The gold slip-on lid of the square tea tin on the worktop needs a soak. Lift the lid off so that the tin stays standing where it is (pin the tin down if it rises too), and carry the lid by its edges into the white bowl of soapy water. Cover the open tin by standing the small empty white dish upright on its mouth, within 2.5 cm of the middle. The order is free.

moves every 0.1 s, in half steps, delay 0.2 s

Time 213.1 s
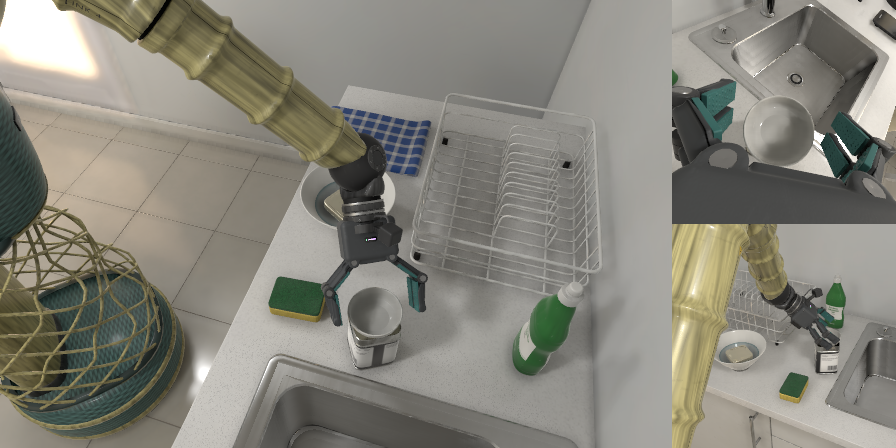C551 R517662337514567427402499480112e421541374

R494458531
R491446541
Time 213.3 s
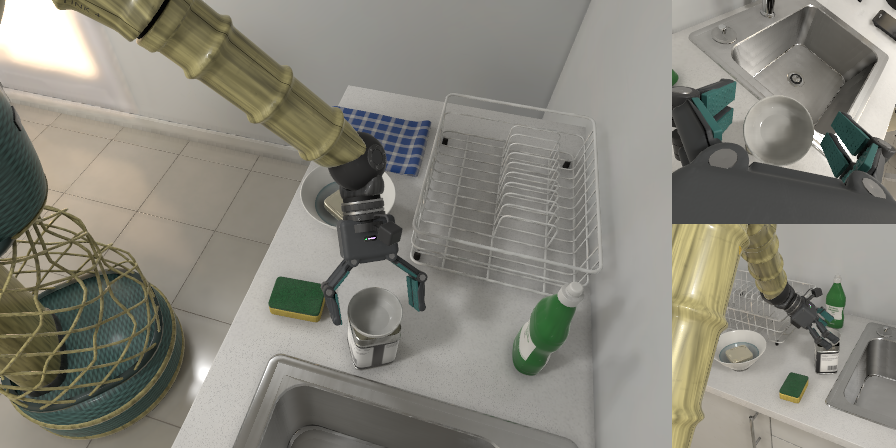C551 R517661338514567427402499480112e420541375

R488438552
R488436556
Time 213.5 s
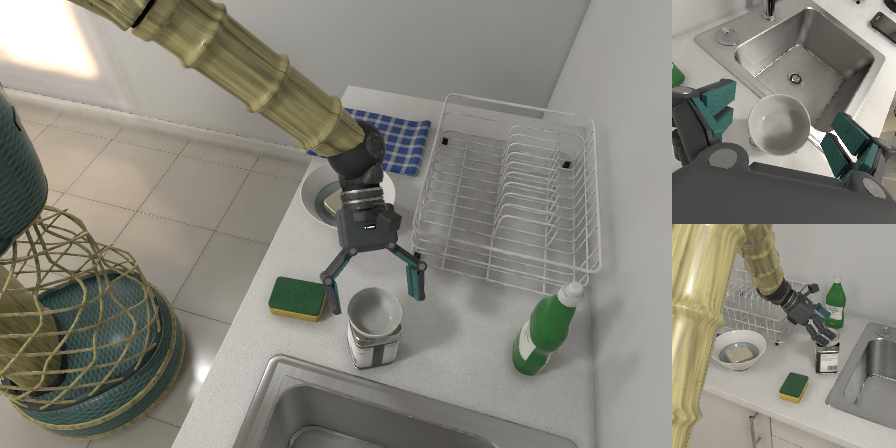C551 R517657341515567427402500480112e418538376

R488442554
R489452548
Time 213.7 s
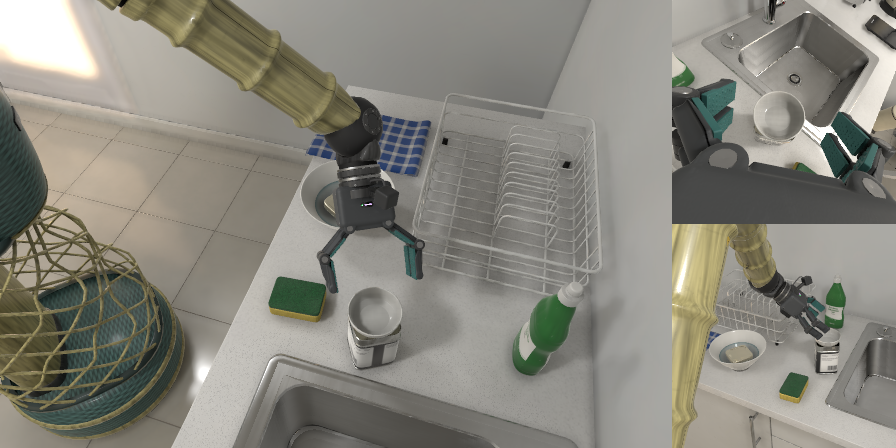C551 R516650347515567427402500480112e415535377

R494466535
R497478523
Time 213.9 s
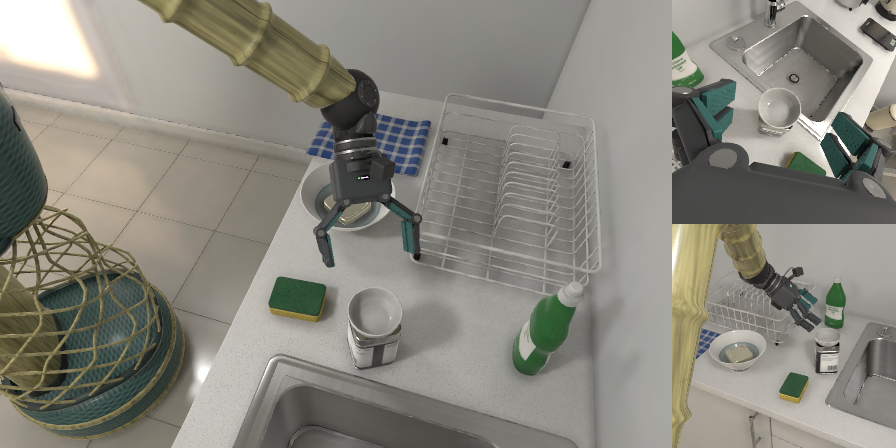C551 R514643353515567427402500480112e411532380

R497488510
hold
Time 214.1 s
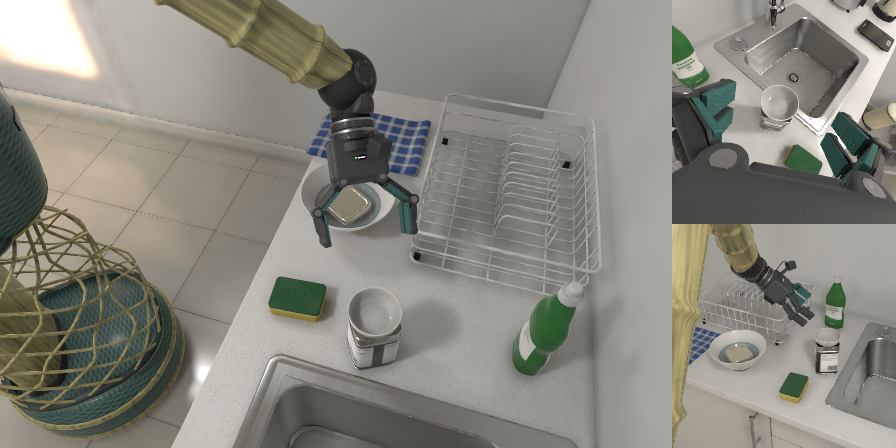C551 R513639357515567427402500480112e409530381

hold
hold
